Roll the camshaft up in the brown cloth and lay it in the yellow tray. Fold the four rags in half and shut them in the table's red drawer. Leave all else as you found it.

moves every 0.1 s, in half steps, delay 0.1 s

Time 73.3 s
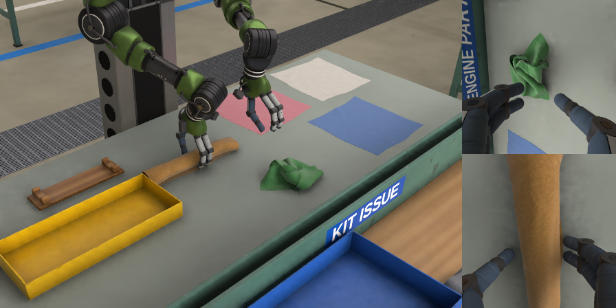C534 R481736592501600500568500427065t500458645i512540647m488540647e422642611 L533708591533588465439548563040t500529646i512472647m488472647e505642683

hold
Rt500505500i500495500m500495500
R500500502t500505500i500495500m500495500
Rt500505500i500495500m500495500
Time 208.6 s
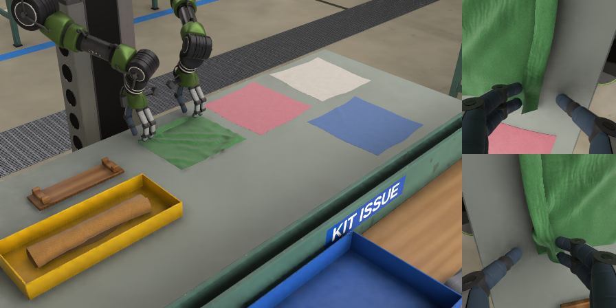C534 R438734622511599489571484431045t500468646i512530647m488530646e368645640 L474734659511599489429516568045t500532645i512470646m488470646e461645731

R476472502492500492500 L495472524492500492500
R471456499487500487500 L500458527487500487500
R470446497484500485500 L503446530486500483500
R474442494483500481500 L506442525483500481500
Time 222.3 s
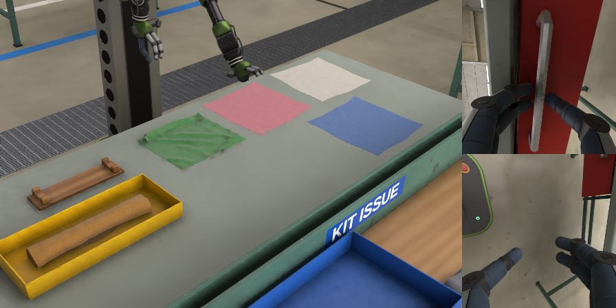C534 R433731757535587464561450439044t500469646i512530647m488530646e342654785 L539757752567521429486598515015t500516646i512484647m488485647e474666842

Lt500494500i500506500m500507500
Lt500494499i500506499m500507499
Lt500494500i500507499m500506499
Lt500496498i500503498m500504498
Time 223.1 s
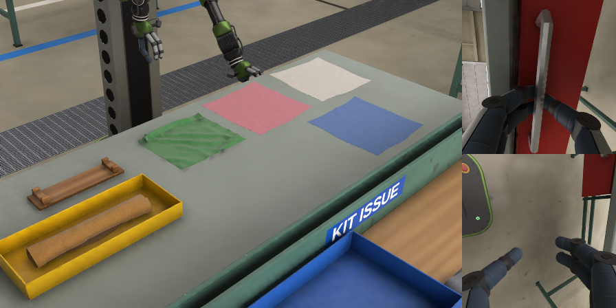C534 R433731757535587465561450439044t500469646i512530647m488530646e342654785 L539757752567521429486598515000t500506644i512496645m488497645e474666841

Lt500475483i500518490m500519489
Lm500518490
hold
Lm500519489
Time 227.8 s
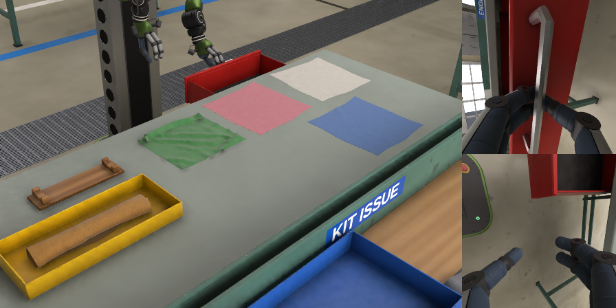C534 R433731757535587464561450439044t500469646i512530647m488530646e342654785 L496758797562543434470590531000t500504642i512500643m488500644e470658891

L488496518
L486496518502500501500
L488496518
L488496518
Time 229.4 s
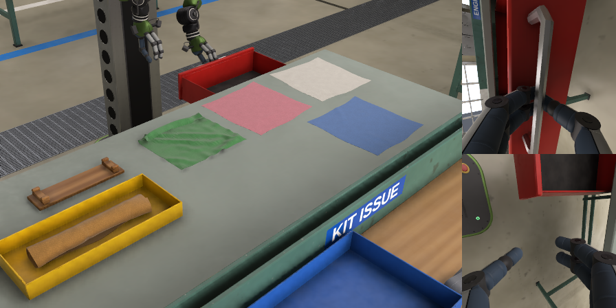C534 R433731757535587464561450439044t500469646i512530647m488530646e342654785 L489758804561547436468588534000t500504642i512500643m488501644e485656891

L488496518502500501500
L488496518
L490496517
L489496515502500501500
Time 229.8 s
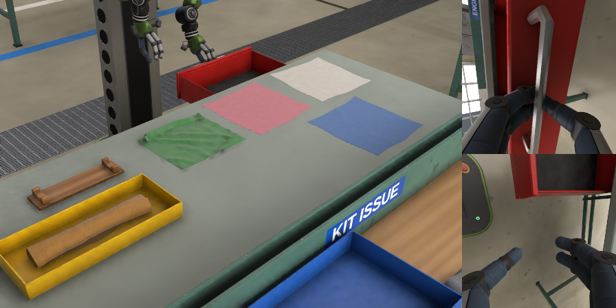C534 R433731757535587464561450439044t500469646i512530647m488530646e342654785 L488758806560548436467588535000t500504642i512500643m488501644e490656890

L489496515
L490496517
L488496518
L488496518502500501500
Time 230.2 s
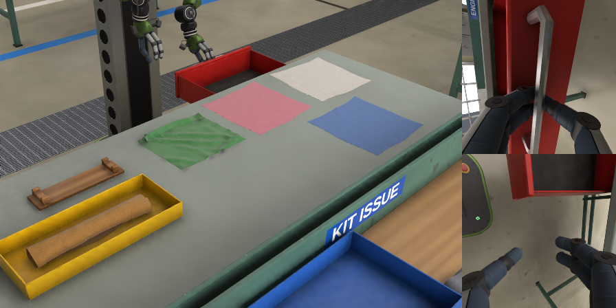C534 R433731757535587464561450439044t500469646i512530647m488530646e342654785 L486758808560549436467587536000t500504642i512500643m488501644e494655888

L490496517
L500498502500500500500t500476484
Li500518489
hold
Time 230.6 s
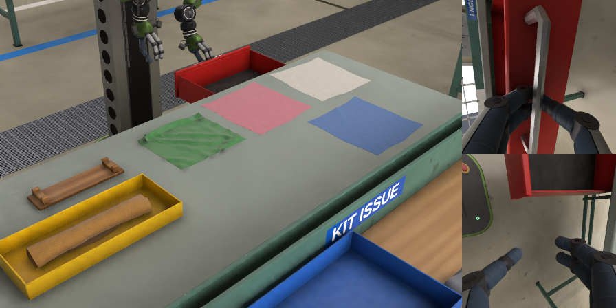C534 R433731757535587465561450438044t500469646i512530647m488530646e342654785 L485758809559550436466587536000t500503642i512499644m488499644e497655886

hold
hold
hold
L500500500
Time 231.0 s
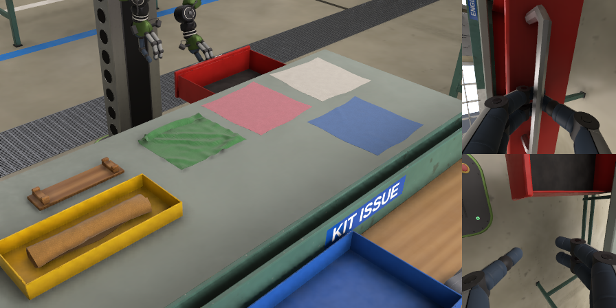C534 R433731758535586464561450439044t500469646i512530647m488530646e342654785 L485758808560549436467587536000t500502642i512499643m488500644e495656887

hold
hold
hold
hold
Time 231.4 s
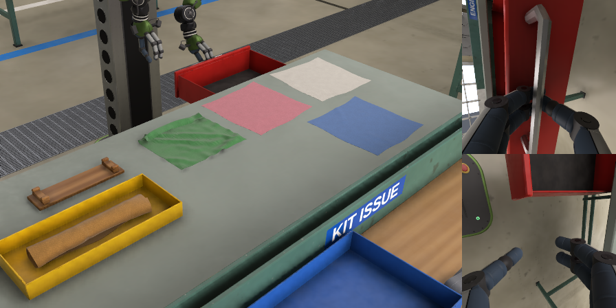C534 R433731758535586464561450439044t500469646i512530647m488530646e342654785 L486759808560549436467587536000t500502641i512500643m488500644e494656887

L500500500
hold
Lt500478485i500516490m500517489
Lt500479485
Lt500482487i500513492m500513492
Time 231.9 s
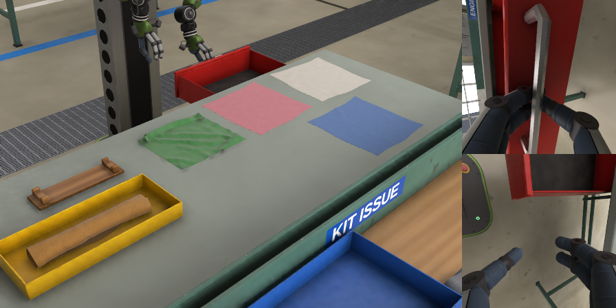C534 R433731758535586464561450439044t500469646i512530647m488530646e342654785 L486759808560549436467587536000t500501641i512500643m488500643e494656887

Lt500496497i500501499m500501499
Lt500510503i500491503m500490503
Lt500519503i500482503m500482503
Lt500526503i500476503m500477503
Lt500519502i500480502m500480502
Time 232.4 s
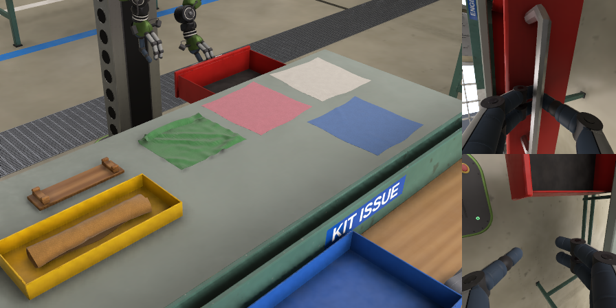C534 R433731758535586464561450439044t500469646i512530647m488530646e342654785 L486759808560549436467587536001t500510643i512492645m488492646e494656887

hold
Li500495500m500494500
Li500496500m500495500
Lt500499500i500496500m500495500
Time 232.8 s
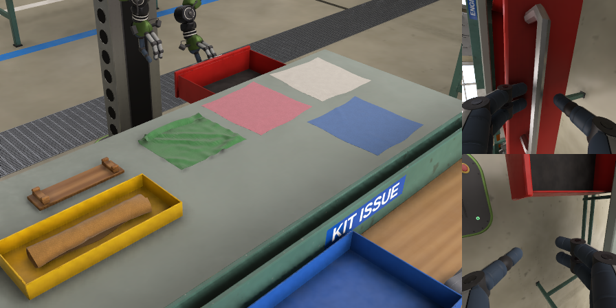C534 R433731758535586464561450439044t500469646i512530647m488530646e342654785 L486759808560549436467587536036t500528645i512476646m488476646e494656887

Lt500499500m500495500
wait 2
Rt500501500i500499500 L492492510502500501500t500501501i500494501m500494501
R500500498t500506499i500496500m500497500 L485486522503498503500m500493501
Rt500502500i500498500m500498501 L478482528505498505500t500501500
R501500496t500506499i500496500m500496500 L477482524506500507500i500501500m500501500
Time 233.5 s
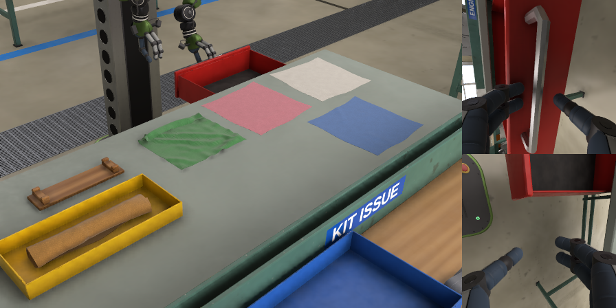C534 R433731758535586464561450439042t500470646i512529647m488530646e342654785 L485758810559550437466587536041t500528646i512471647m488471647e498655886

R501500496t500499500i500501500m500499500 L482480517506500507500
R501500496t500498500i500501500 L487478514506500507500m500503500
R499500496i500501500m500501500 L491470504508500506500
R499500494 L493462498510500508500
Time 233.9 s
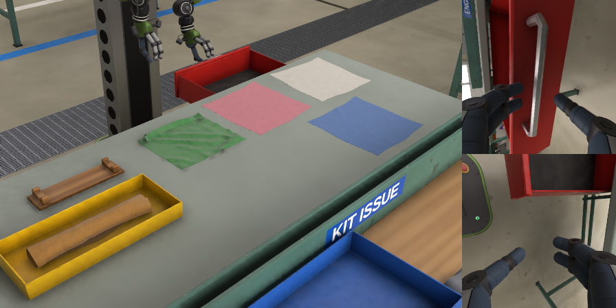C534 R433731757535587464561450439038t500472645i512528647m488527646e342654786 L482755813558554439463584539041t500529645i512471647m488471647e505653883

R500500492 L494450491511500510500
R503500489500500502500 L492440485511500512500
R507500486502500501500 L490434478511500512500
R510500481 L490434476511500512500
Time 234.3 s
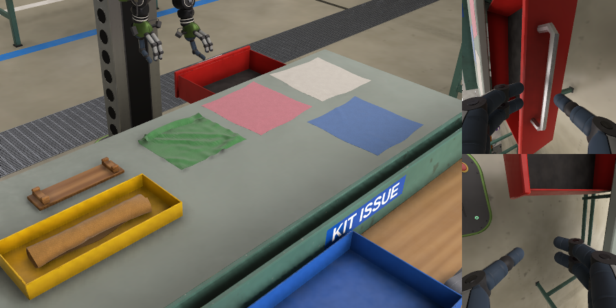C534 R433731756535587465561450439040t500471645i512528647m488528646e343654787 L480749813555560442459580543040t500529645i512471647m488472647e501651893

R511500477502498501500 L488440470511500512500
R513500472503498503500 L488450470511500512500
R516500467 L491462465513498511500
R519500462 L494474460513498511500
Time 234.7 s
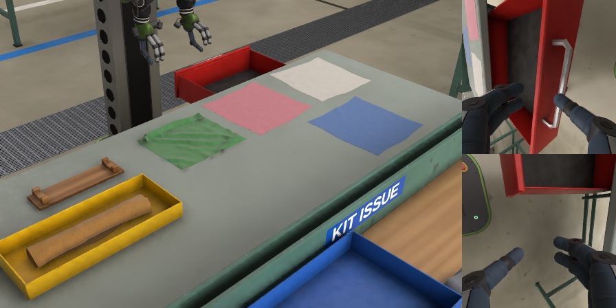C534 R435731752535587466562452438040t500471645i512528647m488528646e348656790 L478738808550568446453573549040t500529645i512471647m488472647e490650901

R522500457500500502500 L498480451513498511500
R523498453503500503500 L502482444514498513500
R526498450 L507484432514498513500
R530500447503498503500 L514484424512496514500
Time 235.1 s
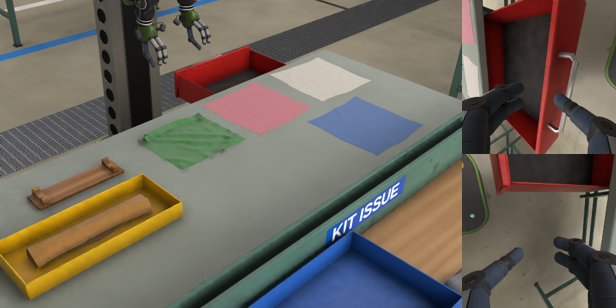C534 R438731746533588467563453438040t500471645i512528647m488528646e355659792 L478734801546575452448566554040t500529645i512471647m488472647e478654898

R531500443 L517486413512496514500
R532500440 L521486406512496514500
R535500435500500502500 L525488397514498513500
R536500433503500503500 L530490391514498513500
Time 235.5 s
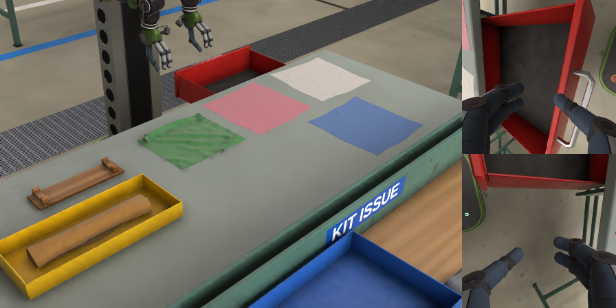C534 R443731737533589469564455438040t500471645i512528647m488528646e365663790 L480732788541582459442558557040t500529645i512471647m488472647e468660886

R540500430 L532492384513498511500
R540498430 L535492378513498511500
R541498427502498501500 L537492371513498511500
R539498428 L536494375511498512500
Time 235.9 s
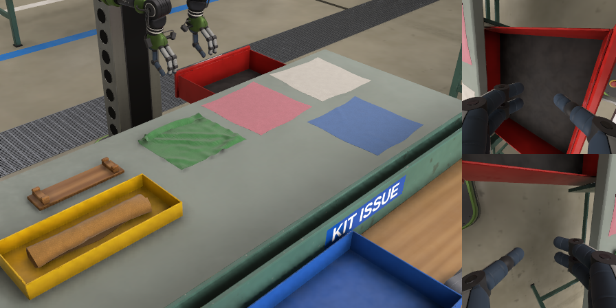C534 R450731725531590470565457437040t500471645i512528647m488528646e376666784 L485731770535587466437549561040t500529645i512471647m488472647e467666863

R528498447 L527494411509498510500
R515500471500500502500 L514496451
hold
R499498502
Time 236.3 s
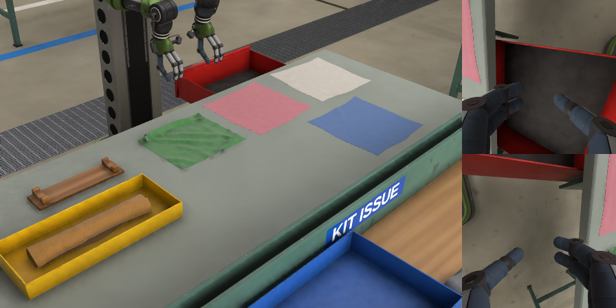C534 R455731715531591472566458437040t500471645i512528647m488528646e385667778 L490730753530591471434542563040t500529645i512471647m488472647e469667843

hold
hold
hold
hold
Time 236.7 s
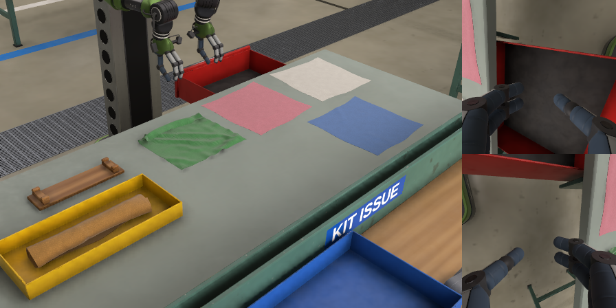C534 R455731716530591471566458437040t500471645i512528647m488528646e385667778 L490730753530591471434542563040t500529645i512471647m488472647e470666842

L500500502
hold
L499500502
hold
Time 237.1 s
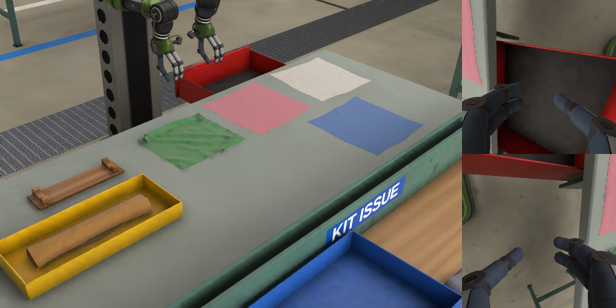C534 R455731715530591471566458437040t500471645i512528647m488528646e385667778 L490730752530591471434541563040t500529645i512471647m488472647e470666842

hold
hold
R499494502 L500494502
R499480502e500482500 L500482502e500482500
R499462502e500464500 L499464502e500464500
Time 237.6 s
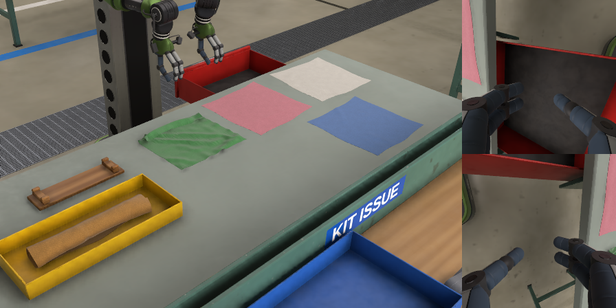C534 R455731715530591471566458437040t500471645i512528647m488528646e385667778 L490730752530591471434541563040t500529645i512471647m488472647e470666842

R500446502e500448500 L499446502e500448500
R500436502e500444500 L499436502e500444500
R500434502e500444500 L499434502e500444500
R498438500e500444500 L500438500e500444498
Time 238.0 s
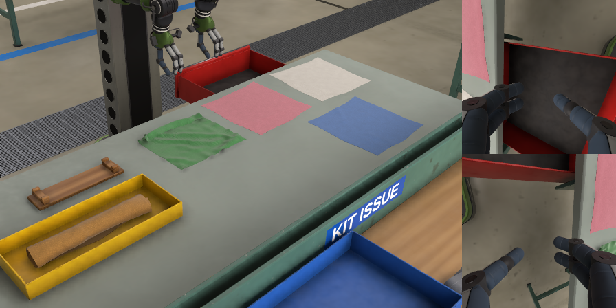C534 R455724715530591471566458437040t500471645i512528647m488528646e385660778 L490723753530591471434542563040t500529645i512471647m488472647e470660842

R498452500e500444500 L500450500e500444498
R498470500e500458500 L500468500e500458498
hold
hold
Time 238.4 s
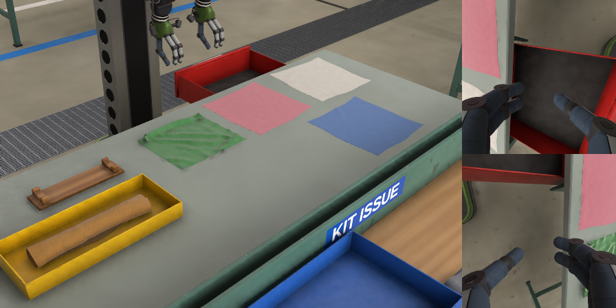C534 R455715715530591471566458437040t500471645i512528647m488528646e385651778 L490714752530591471434542563040t500529645i512471647m488472647e470651842

R500496502
hold
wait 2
B501500500
B507501500
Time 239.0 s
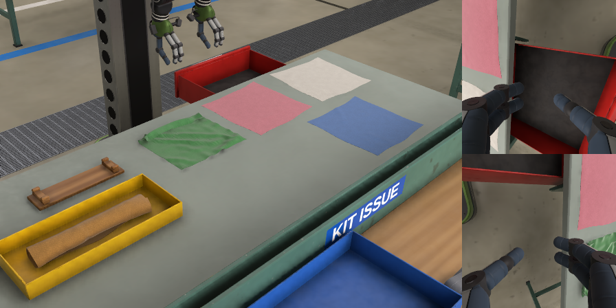C534 R455715715530591471566458437040t500471645i512528647m488528646e385650778 L490714752530591471434542563040t500529645i512471647m488472647e470650842

B518502500
B529503500
B538503501
B546504501
